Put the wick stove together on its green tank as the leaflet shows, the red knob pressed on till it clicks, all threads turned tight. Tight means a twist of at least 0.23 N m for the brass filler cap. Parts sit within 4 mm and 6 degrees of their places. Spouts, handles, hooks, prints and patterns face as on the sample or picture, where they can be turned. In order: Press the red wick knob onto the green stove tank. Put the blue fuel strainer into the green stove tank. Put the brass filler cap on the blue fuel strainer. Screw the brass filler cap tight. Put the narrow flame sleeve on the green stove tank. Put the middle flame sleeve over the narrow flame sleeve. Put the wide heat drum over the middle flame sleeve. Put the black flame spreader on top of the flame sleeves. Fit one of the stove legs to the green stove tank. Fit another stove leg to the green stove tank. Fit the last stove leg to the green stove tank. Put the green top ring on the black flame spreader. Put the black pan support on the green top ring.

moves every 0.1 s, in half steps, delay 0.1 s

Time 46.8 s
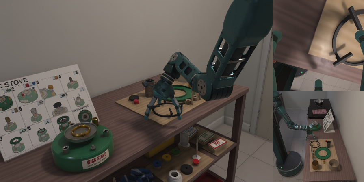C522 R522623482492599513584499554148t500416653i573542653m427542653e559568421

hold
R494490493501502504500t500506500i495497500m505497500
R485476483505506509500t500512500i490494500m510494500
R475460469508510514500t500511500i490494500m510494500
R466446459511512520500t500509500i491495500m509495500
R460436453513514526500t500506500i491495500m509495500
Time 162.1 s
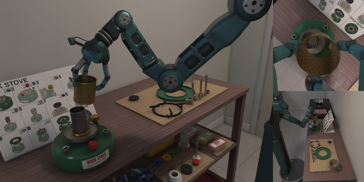C522 R451567440460591503557523579075t500452652i541523652m462522652e528570449

R467504469499492496500i488485497
R484506488i488485497
R498502499i488485497
Ri488485497
Ri488485497
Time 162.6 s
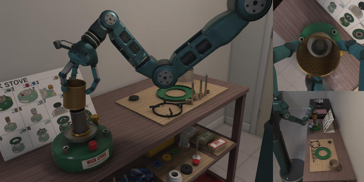C522 R445568434462593500553521582075t500452652i541523652m462522652e522565446

Ri488485497
Ri488485497
R498500501499498498500i488485497
R496506501500498492500i488485497
R494514502498500484500i488485497
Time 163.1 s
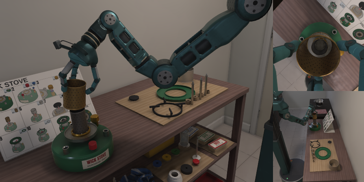C522 R444568435463593500553521582075t500452652i541523652m462522652e522565446

R490522501498500478500i488485497
R492536502499500480500i488485497
R496554501i488485497
R500568500i488485497
R502572499i488485497
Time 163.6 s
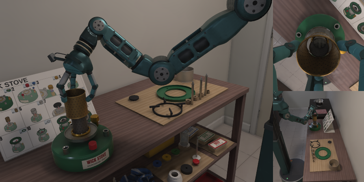C522 R443579435477597499556514582075t500452652i541523652m462522652e520562446

R502564501i488485497
R501554502i488485497
R500538500i488485497
R500526500i488485497
R502516499i488485497
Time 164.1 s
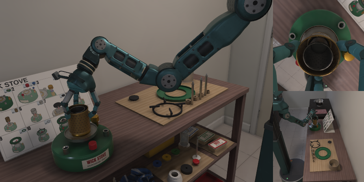C522 R443593435477597499556514582075t500452652i541523652m462522652e526568446

R502514499i488485497
R500510500i488485497
Ri488485497
Ri488485497
Ri488485497
Ri488485497
R500502500t500506499i494493499m503498499
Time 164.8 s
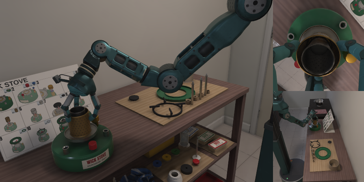C522 R443596435477597499555514582075t500452652i541523652m462522652e527569446

Rt500501500i500500501m500500501
Rt500499500i501500500m499501500
Rt500498500i501501500m498501500
Rt500498500i501501500m498501500
Rt500497500i502501500m497501500
Rt500492500i507504500m490506500
Rt500487500i511506500m486508500
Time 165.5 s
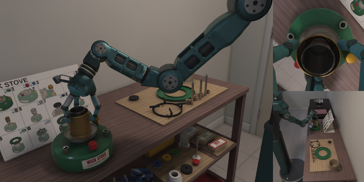C522 R443596435477597499555514582081t500449652i543525652m460523652e527569446

Rt500484500i515508500m483510500
Rt500483500i516509500m483510500
Rt500487500i512507500m487507500
hold
hold
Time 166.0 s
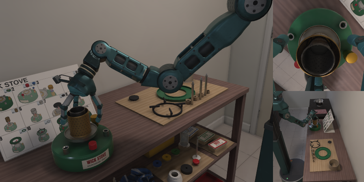C522 R443596435477597499555514582127t500427652i562536653m438536653e527569446

hold
hold
hold
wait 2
R500488500
R502470501
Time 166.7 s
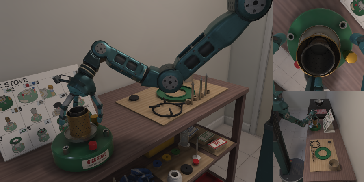C522 R443596435477597499555514582133t500425652i564537653m435537653e527569446

R509456512501504502500
R523454531502512506500
R539462552501518512500
R550476565502520514500
R555490574502524516500
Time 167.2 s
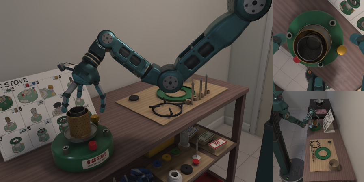C522 R447586441472596501561517578133t500425652i564537653m435537653e529571448

R558500580501526518500
R559506582501526518500
R559508584499526519500
R562510585499526519500
R562510585498526517500
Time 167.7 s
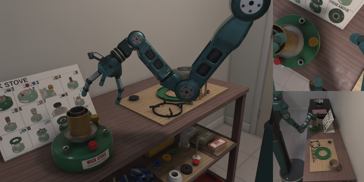C522 R463586462457590510573528562133t500425652i564537653m435537653e547584454

R562510585500526515500
R562508585500526515500
R562506587499526513500
R560504587498526509500
R560504585498526507500
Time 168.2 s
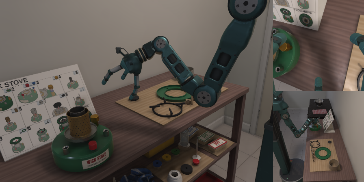C522 R479588485448583520581541543133t500425652i564537653m435537653e566591455

R560502585500526506500
R560500585500526506500
R560500587499526504500
R560500585501524502500
R560498585501524502500
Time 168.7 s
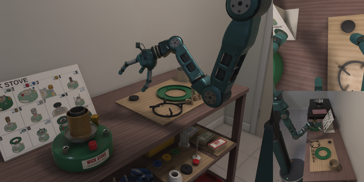C522 R496588509448580531586547522133t500425652i564537653m435537653e574592457

R560496585500526500500
R560496587502526499500
R560498585502526499500
R560498585502526499500
R560498587499526498500
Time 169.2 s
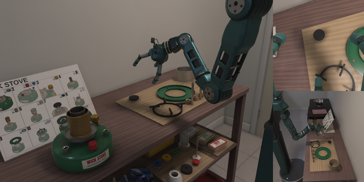C522 R512587532456579542588547503133t500425652i564537653m435537653e577591463

R560500587499526498500
R560500585499526498500
R560502585499524498500
R560504587499524496500
R560506587499526496500
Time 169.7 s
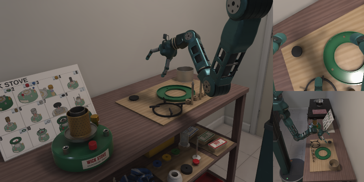C522 R529587555468580550587546482133t500425652i564537653m435537653e578588472

R558508586498526494500
R558510586497524495500
R560510585496524493500
R560512585494524491500
R558514586494526491500
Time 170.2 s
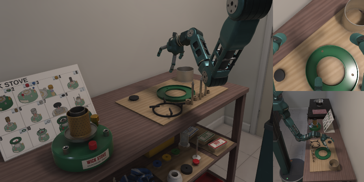C522 R546590579483583553582541461133t500425652i564537653m435537653e580582485

R556518585493526489500
R555520583495524489500
R555520583497524488500
R555522581497524488500
R551524575497522488500
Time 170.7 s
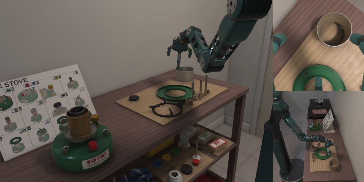C522 R562595601503587549574531441133t500425652i564537653m435537653e581571500

R542526563497518490500
R528526544500512494500
R514518523501508496500
R506508507
hold
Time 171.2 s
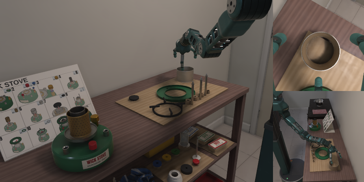C522 R572601616516588545567524430133t500425652i564537653m435537653e581558511

hold
R498500501
hold
hold
hold
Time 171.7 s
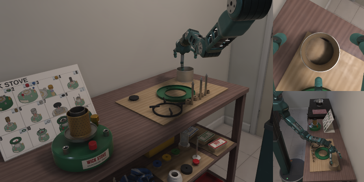C522 R572601616516587546567524429133t500425652i564537653m435537653e581558511

R504514499
R508532498
R508546498
R504552499
R500556500
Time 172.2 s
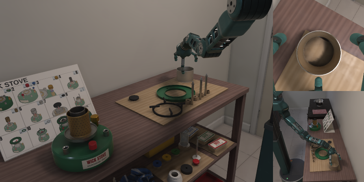C522 R573609616516587546567524430133t500425652i564537653m435537653e581559511

R500554500
R500546500
R500536500
R500520500
hold
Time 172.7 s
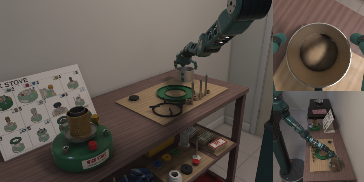C522 R573621616516587546567524430133t500425652i564537653m435537653e581554514

hold
hold
Rt500506500i498499500m502499500
Rt500508500i496498500m504498500
hold
Rt500503500i496498500m504498500
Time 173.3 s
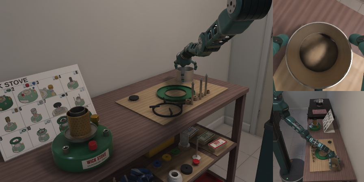C522 R573621616516587546567524430125t500431652i562536653m438536653e581553515

Ri496498500m504498500
Ri496498500m504498500
Rt500502500i496498500m504498500
Rt500503500i501500500m499500500
Rt500503501i494497501m505497501
Rt500508501i487493501m513493501
R499498498t500512501i481489501m519489501
R497482495
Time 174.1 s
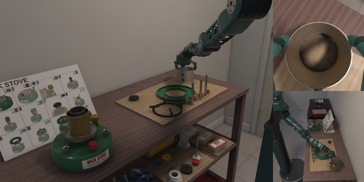C522 R573621616516588546567524430116t500433653i558533653m443533653e581553515

R493468489501498502500t500512501m516491501
R480462472501492504500t500513501m512493500
R469464454502486506500i484490500m507496500
R458466437504482507500t500514501i484489500m504497500
R454466429505480509500i484489500m504497500
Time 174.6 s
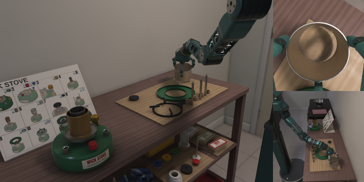C522 R568613608510588547571527435109t500433653i556532653m451529654e581566505

R449468425505478511500i485488500m504497500
R445470424507478511500t500513500i485488500m504497500
R443472420507476511500i486487500m504496500
R441472416507476511500t501512501i486487500m504496500
R441470416507476511500t501512501i486486500m504496500
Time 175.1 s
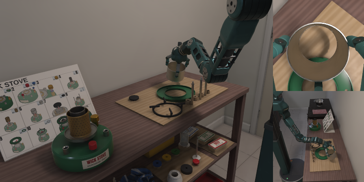C522 R554606588492585552579537452109t500433653i556532653m450529654e581581488

R440470415507476511500t501512501i486486500m504496500
R441470416506474509500t501514501i487485500m504496500
R439470417504474507500t501514501i487485500m504496500
R439470417503476505500t501513501i487484500m503496500
R441470416503476503500t501512501i487484500m503496500
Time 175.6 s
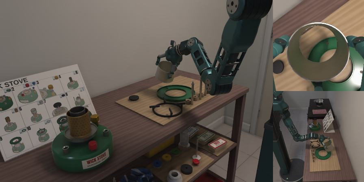C522 R538598565475581553585545472109t500433653i556532653m450529654e581588473

R441470416501476504500t501512501i487484500m502496500
R441470416501476504500t501513501i487483500m502496500
R441472418501476502500t501513501i487483500m502497500
R441472418501476502500t501513501i487483500m502496500
R441470416500474500500t501513501i487483500m501496500
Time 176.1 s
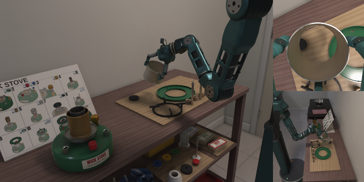C522 R521590543462580547588547492110t500433653i556532653m450529653e579591465

R442470416500474500500t501513501i487483500m501496500
R443470418498476501500t501513501i487483500m501496500
R443472418498476501500t501513501i487483500m501496500
R441470418500474500500t501513501i487483500m501496500
R441472416500474500500t501513501i487483500m501496500
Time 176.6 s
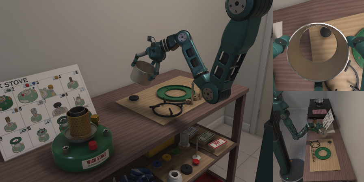C522 R504582518452580536588546514110t500433653i556532653m449529653e573591461

R441472416500476500500t501512501i487483500m501496500
R441474416499476498500t501512501i487484500m501495500
R441474416501474496500t501513501i486483500m501495500
R441474416501474496500t501513501i486484500m501495500
R441476416503476495500t501513501i486484500m501495500
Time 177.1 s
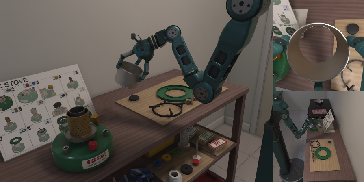C522 R489576497448581526584544532110t500433653i556532653m449529653e566590461

R441478416503476495500t501512501i487484500m501495500
R440478415502474493500t501512501i487484500m501495500
R440480415502474491500t501513501i486484500m501495500
R440482415503474489500t501513501i487484500m501495500
R440482415505474486500t501513501i487484500m501495500
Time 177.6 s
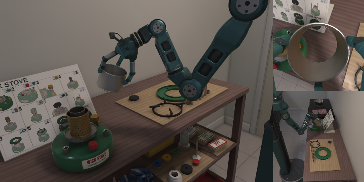C522 R473571475449584517577537552110t500433653i556532653m449529653e551584459

R438484415504474484500t501512501i487484500m500495500
R438486415504474484500t501512501i487484500m500495500
R440488415502474485500t501513500i487484500m500494500
R441488416502474485500t501514500i487484500m500494500
R443490420502474485500t501515500i488485500m502493500
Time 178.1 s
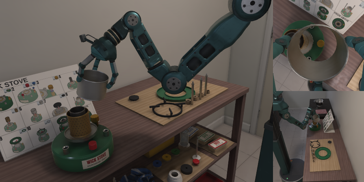C522 R456568451459591509567523570109t500435653i554531653m447530653e532574453

R445494424500474485500t501513500i489486500m503492500
R456502437499478490500t501512501i489486500m503492500
R470510458498486494500t501511501i489486500m503492500
R484508479499492498500t501512501i489486500m503492500
R496502493t501513500i489486500m503492500
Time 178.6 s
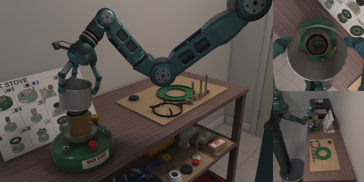C522 R445569435468595503555516582109t500435653i554531653m447530653e521563446

Rt501513500i489486500m503492500
Rt501513500i489486500m503492500
Rt501512500i489486500m503491500
R498504501499500496500t501512500i489486500m503491500
R494508502499500488500t501512500i489486500m503491500
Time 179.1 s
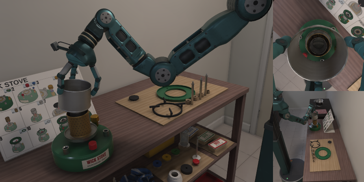C522 R445569435468595503555516582109t500435653i554531653m447530653e520562445

R490518503499500480500t501512501i489486500m503491500
R488530503500500475500t501512501i489486500m503491500
R492550502499500482500t501512501i489486500m503491500
R498568501500500492500t501513500i489487500m502491500
R502578499t501513500i489487500m502491500
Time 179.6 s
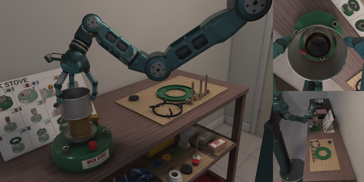C522 R443578435485599502556507582109t500435653i554531653m447530653e517557446

R502576499t501513500i489487500m502491500
R502562499t501512500i489487500m502490500
R500544500t501512501i489487500m502490500
R500528500t501512501i489487500m502490500
R500520500t501512501i489487500m502490500
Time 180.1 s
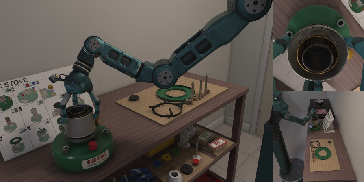C522 R443595435485599502557507582109t500435653i554531653m447530653e522564445

R502512499t501513500i489487500m502490500
Rt501513500i489487500m502490500
Rt501512500i489487500m502490500
Rt501511501i489487500m502490501
Rt501510501i490490500m504494501
Rt501505500i496495500m501496500
Rt500500499i501500500m500500499
Rt500499500m499501500
Rt500499500i501501500m498501500
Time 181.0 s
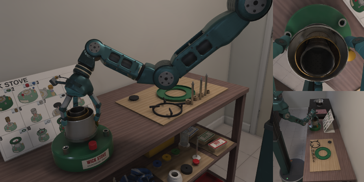C522 R443597435485599502557507582111t500434652i555532653m447531652e523565445

Rt500498500i502501500m498501500
Rt500497500i503502500m497502500
Rt500492500i509505500m491505500
Rm490505500
hold
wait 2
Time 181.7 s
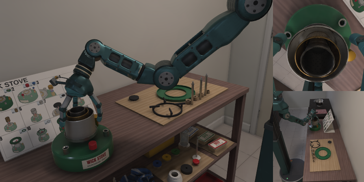C522 R443597435485599502556507582132t500425653i564537653m436537653e523566445

hold
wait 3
R501498502
R501486502
R500472500
R500454500
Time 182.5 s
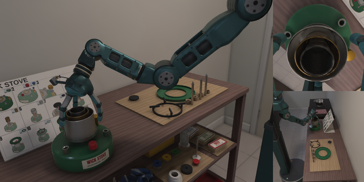C522 R443596435485599502556507582133t500425653i565537653m435537653e523565445

R500440500
R500442500
R500456500
R500474500
R500488500
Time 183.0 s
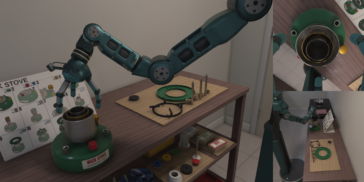C522 R443583435484599502557507582133t500425653i565537653m435537653e519560445

hold
hold
R507502513502498506500t500503500m501500500
R516502529504492514500t500509500i496497499m506497500
R527504547506488521500t500513500i491495499m510494500
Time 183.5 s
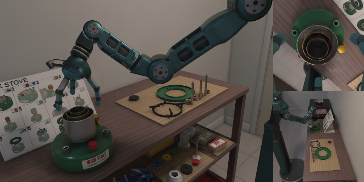C522 R443581436483599502556508583133t500425653i565537653m435537653e519561446

R532506560507486527500i491495500m510494500
R536508567508484531500t500506500i490494500m510494500
R538508573510482530500t500503500i489494500m510494500
R540510580512484530500t500504500i490494500m510494500
R542514586514488529500t500506500i490494500m510494500
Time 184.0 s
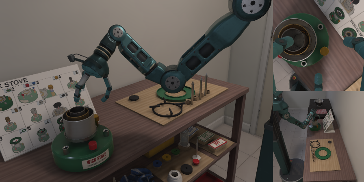C522 R451582452459591505541514590103t500438653i552530653m449529653e533574454

R542520594513494526500t500508500i496497500m504498500
R541524599512500522500t500508500i496498500m504498500
R539530599508508516500t500508500i497499500
R535532600507512511500t500499500i495497500m505497500
R531534599503516505500t500503500i490494499m510494499
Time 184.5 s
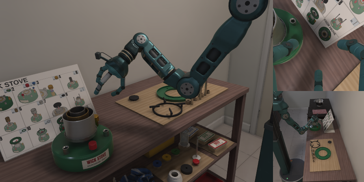C522 R462588477439578513535512593083t500449653i543525653m458524653e550584461

R530538598502520501500t500501500i499499500m501499500
R530540598504520499500t500508499i495497499m505497499
R531538599506518498500t500502500i505503500m495503500
R531536599509516495500t500501500
R530538598513512493500
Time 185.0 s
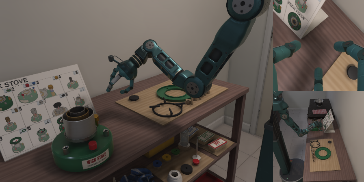C522 R470598504440576525549510587070t500454652i537521652m464521652e558585467

R530538598516506490500
R532536597519502487500
R534534597523496484500
R535536594526492481500
R534538590525490479500
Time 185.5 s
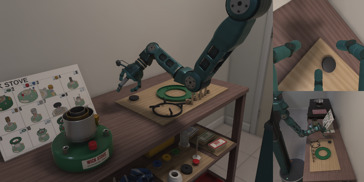C522 R479608530449577539552492585078t500453652i541524652m459523652e558582475

R530540583523490477500
R522538560516492483500
R514532536511496489500
R506518515
hold
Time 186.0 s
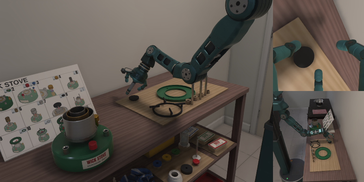C522 R486618549458577549542469585078t500453652i541524652m459524652e557577483

hold
R500500500
R500502500
R500512500
R501524502
